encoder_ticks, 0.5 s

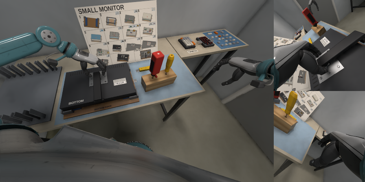R joints 59 64 -45 110 66 -55 14, 562 -286 126, 16 8 -98, 89 42 18, 66, tips 15 6 125, 21 87 125, 4 88 126. L joints 58 79 -53 109 108 -60 -38, 440 323 88, -7 -5 -100, -50 87 0, 52, tips 15 -13 124, 21 -81 125, 5 -80 125. Torso joints 245. Base. Head 16 58. Camera 160 19 477, 51 14 -85, 27 -96 0
2718,2779,1534,3296,2796,1421,2209,66,15,6,125,21,87,125,4,88,126,2707,2947,1450,3285,3275,1363,1610,52,15,-13,124,21,-81,125,5,-80,125,245,0,0,2048,2225,2709

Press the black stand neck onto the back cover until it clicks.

2718,2780,1534,3297,2795,1421,2209,67,16,6,125,21,88,125,4,88,126,2730,2971,1476,3297,3304,1323,1621,52,15,-13,124,21,-80,125,5,-80,125,245,0,0,2048,2226,2708
